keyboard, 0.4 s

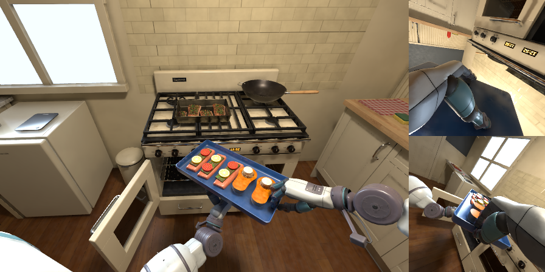R 250 553 346, -26 94 22, -73 -34 59, 0, tips 21 53 152, 29 70 154, 6 72 153. L 61 601 520, -24 -63 74, -92 -10 -38, 117, tips 23 8 152, 30 -128 154, 6 -130 155. Base. Head 22 37. Camera 1554, 0 60 80, 100 0 0

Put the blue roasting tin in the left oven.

L> x3 B 33 -19 6.0
